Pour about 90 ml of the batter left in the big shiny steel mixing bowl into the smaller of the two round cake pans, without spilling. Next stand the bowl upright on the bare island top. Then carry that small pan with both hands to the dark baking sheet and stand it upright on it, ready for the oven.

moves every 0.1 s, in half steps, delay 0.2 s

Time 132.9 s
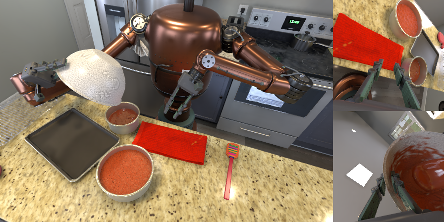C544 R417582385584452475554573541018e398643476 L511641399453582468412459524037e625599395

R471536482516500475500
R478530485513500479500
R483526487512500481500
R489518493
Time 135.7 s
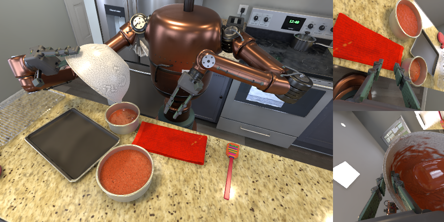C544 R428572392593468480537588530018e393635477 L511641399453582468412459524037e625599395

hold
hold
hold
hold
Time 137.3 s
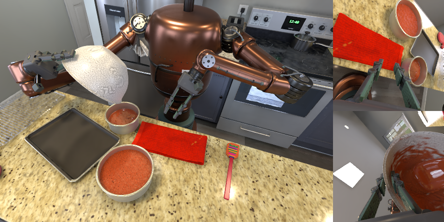C544 R423576389590461479544583534018e395638477 L511641399453582468412459524037e625599395

R461536476517500474500e522530494
R462538478517500474500
R466540478516500472500
R470540480516500475500
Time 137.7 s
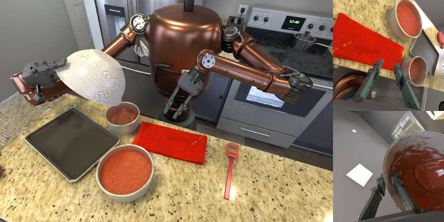C544 R417582385584452475554573541018e398642476 L511641399453582468412459524037e625599395

R472538484516500475500
R478530485513500479500
R481526488512502481500
R488518491508502486500
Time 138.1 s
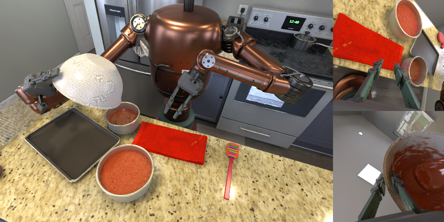C544 R412589382577444471563562546018e401647476 L511641399453582468412459524037e625599395

R493512495508500491500
R497502499504500495500
R503494501
R507484505498500501500
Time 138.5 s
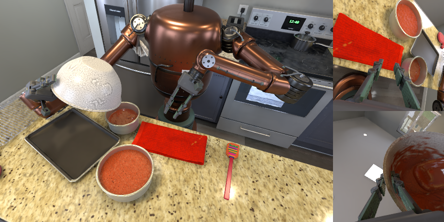C544 R409592380574440468567557548018e403648477 L511641399453582468412459524037e625599395

R514476508496500505500
R519468512494500510500
R524464514492500514500
R529460518491500517500
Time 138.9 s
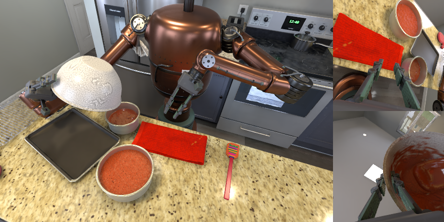C544 R410591381575441469566559547018e402648477 L511641399453582468412459524037e625599395

R533456520488498519500
R538454522488498519500
R539452524486498520500
R540456525486500520500
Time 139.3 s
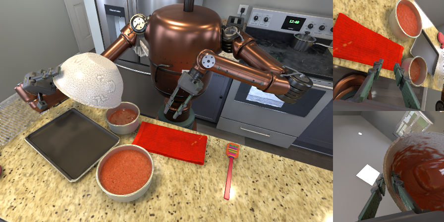C544 R415584384582449473557570543018e398643476 L511641399453582468412459524037e625599395

R540460525487500521500
R540462525488500519500
R538468522491500517500
R533472520492500514500
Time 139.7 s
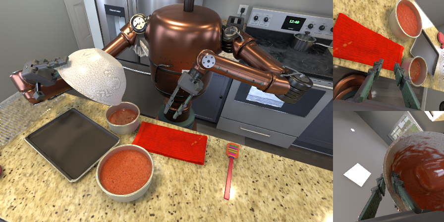C544 R422577388588459477547581536018e395639477 L511641399453582468412459524037e625599395

R526478517493500511500
R520484514495500507500
R513488511498500504500
R506494503
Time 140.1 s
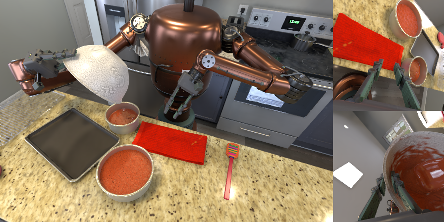C544 R427573391592466480539587531018e393636477 L511641399453582468412459524037e625599395

R497500499502500496500
R490506494507500492500
R482510489508500486500
R477516483511500482500
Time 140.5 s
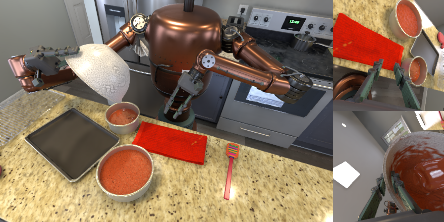C544 R428572391592468480537588530018e393636477 L511641399453582468412459524037e625599395

R471520482511500480500
R466526478515500478500
R464530477516500475500
R461534476517500474500
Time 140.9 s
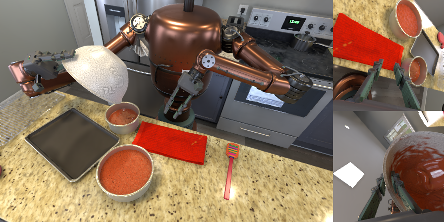C544 R424575389590462479543584534018e394638477 L511641399453582468412459524037e625599395

R461536476517500474500
R464538477516500472500
R466540478516502472500
R468540481516502475500
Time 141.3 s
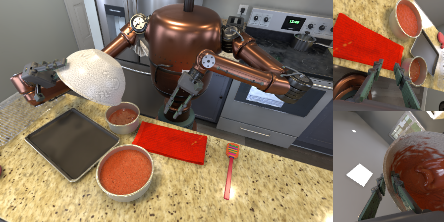C544 R417582385584452475554573541018e398642476 L511641399453582468412459524037e625599395

R471538482515502478500
R476530486514500480500
R481526488512500481500
R488520491510500485500
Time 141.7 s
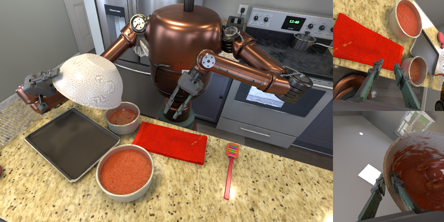C544 R412588382577444471563563546018e401646477 L511641399453582468412459524037e625599395

R493512495
R499502498
R504494502501500497500
R510484506499500503500
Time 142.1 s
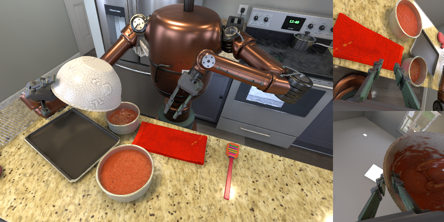C544 R409592380574440468567557548018e402648477 L511641399453582468412459524037e625599395

R514476508497500506500
R519468512494500510500e492488493
R522464515491500512500e489486493
R529460518490500515500e487482494
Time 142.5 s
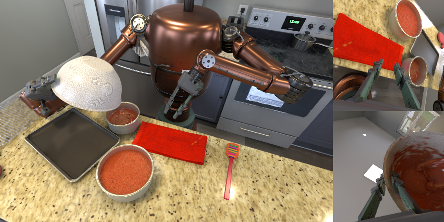C544 R411590381576442469565560547018e401646477 L511641399453582468412459524037e625599395

R533456520489500518500e482480497
R536454523489500520500e479476496
R539454524487500521500e480476498
R540456525486500520500e482476497
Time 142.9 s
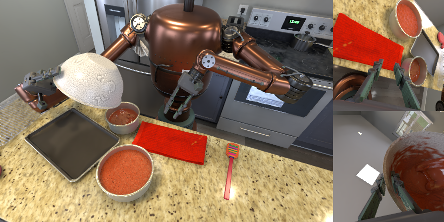C544 R415584384582449473558570543018e398643477 L511641399453582468412459524037e625599395

R542458524488500519500e483478498
R540462525489498518500e483478498
R536468523489500518500e486480499
R533474520490500515500e486482499
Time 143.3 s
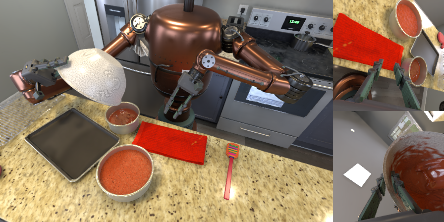C544 R422577388588458477547580536018e395639477 L511641399453582468412459524037e625599395

R526478517493500511500e491488501
R521484513495500507500e495492499
R515488510e496496498
Re499498498
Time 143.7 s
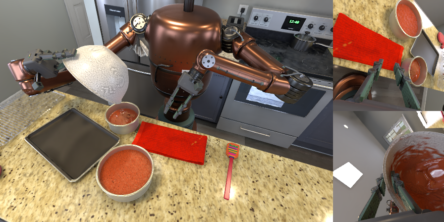C544 R427573391592466480539587531018e393636477 L511641399453582468412459524037e625599395

hold
R501498502501500497500
hold
hold
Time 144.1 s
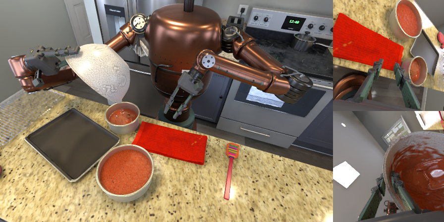C544 R428572392593468480537588530018e393636477 L511641399453582468412459524037e625599395

hold
hold
hold
hold
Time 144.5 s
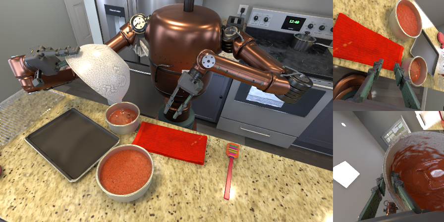C544 R428572392593468480537588529018e393636477 L511641399453582468412459524037e625599395

hold
hold
hold
hold
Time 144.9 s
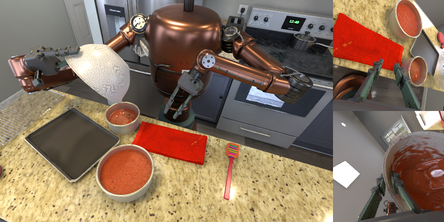C544 R428572392593468480537588529018e393636477 L511641399453582468412459524037e625599395

hold
hold
hold
R499498498
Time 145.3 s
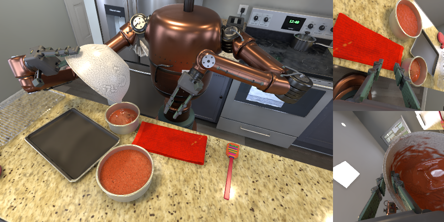C544 R428572392593468480537588529018e393636477 L511641399453582468412459524037e625599395

R495500496504500495500
R490504490507500492500
R483508487509500488500
R477514483510500485500
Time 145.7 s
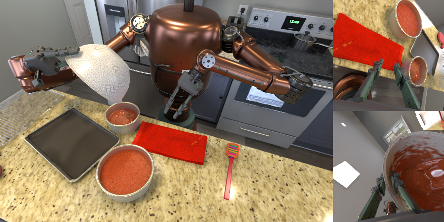C544 R428573391592467480537588530018e393636477 L511641399453582468412459524037e625599395

R470518480511500482500
R466524478513500479500
R464528474514502476500
R464532474516502475500
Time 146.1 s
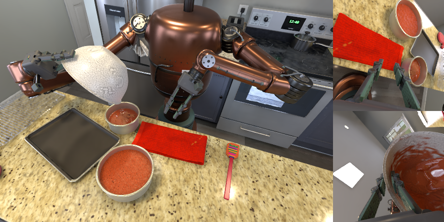C544 R423575388590462479543584534018e395638476 L511641399453582468412459524037e625599395

R463534475516502475500
R464536474516500475500
R465536476516500475500
R470534476516500475500
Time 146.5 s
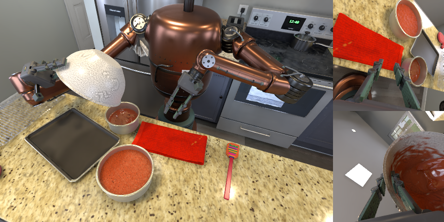C544 R417581384585453475553575540018e398641475 L511641399453582468412459524037e625599395

R475532480515500478500
R478528482512500481500
R481524488512500484500
R487518489508500486500
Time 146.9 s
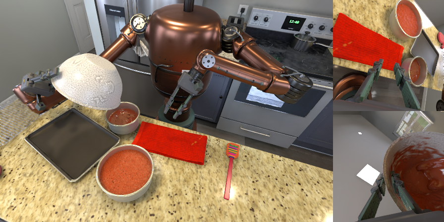C544 R412587380579445472562565545018e401644474 L511641399453582468412459524037e625599395

R492510493
R499502498
R504494502502500499500
R508486507501500502500
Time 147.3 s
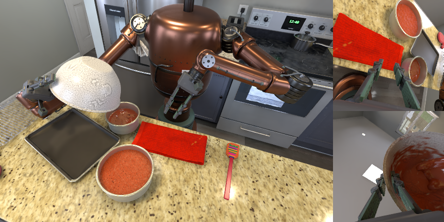C544 R410590378575442470565560547018e402646474 L511641399453582468412459524037e625599395

R512478509499500505500
R518472511496500509500
R523466512493500511500
R528462516490500515500
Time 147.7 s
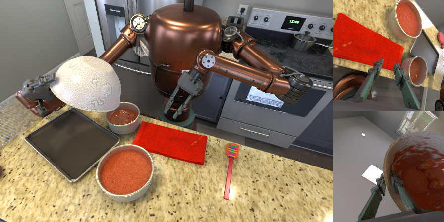C544 R411589379577443470564561547018e401645475 L511641399453582468412459524037e625599395

R532460519488500516500
R534458522488500519500
R536458523488498519500
R537460525488498519500
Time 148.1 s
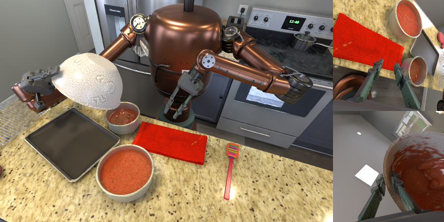C544 R415584381582449473557570542018e399642475 L511641399453582468412459524037e625599395

R539462524488500519500
R536466523489500518500
R535468521490500515500
R530474520494500513500
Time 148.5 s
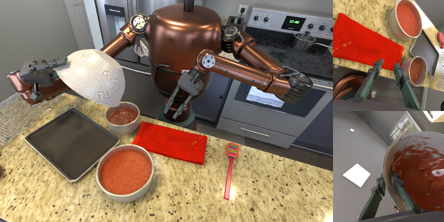C544 R421577386588459478547581535018e395637475 L511641399453582468412459524037e625599395

R526480517494500510500e495492496
R519486512495500507500
R512488509
hold
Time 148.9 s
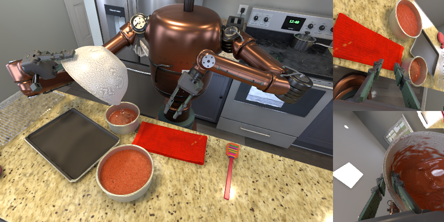C544 R426573388592466479539586531018e394635475 L511641399453582468412459524037e625599395

hold
R503498501502500499500
hold
hold
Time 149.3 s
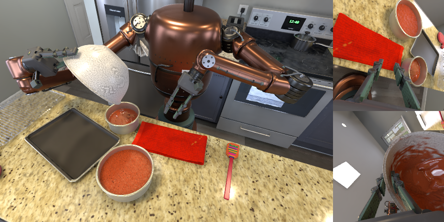C544 R427572389592468480537588530018e394635475 L511641399453582468412459524037e625599395

R501496502
hold
hold
hold
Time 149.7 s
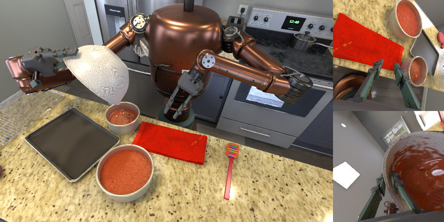C544 R428572389593468480536588530018e394635475 L511641399453582468412459524037e625599395

R501496502
hold
hold
hold
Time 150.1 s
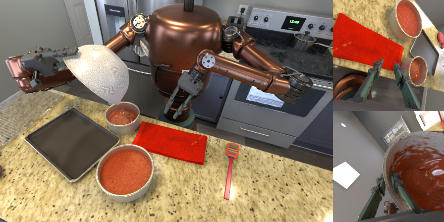C544 R427572389593468480536588530018e394635475 L511641399453582468412459524037e625599395

R497498499502500496500
R494500497503500494500
R489506493506500490500
R484510488508500486500
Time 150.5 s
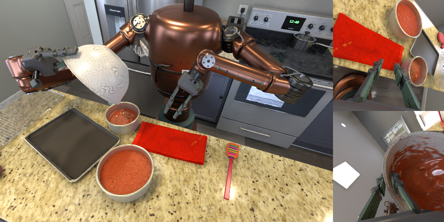C544 R427572390593468480537588530018e394634475 L511641399453582468412459524037e625599395

R478516485511500482500
R471520482512500481500
R465526479513500479500
R464530477514500476500
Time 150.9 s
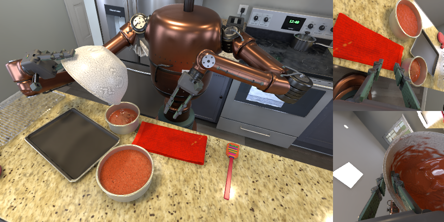C544 R424574388591463479542584533018e395637475 L511641399453582468412459524037e625599395

R461536476517500474500
R463538475518502471500
R464540477519502473500
R465540479517502474500
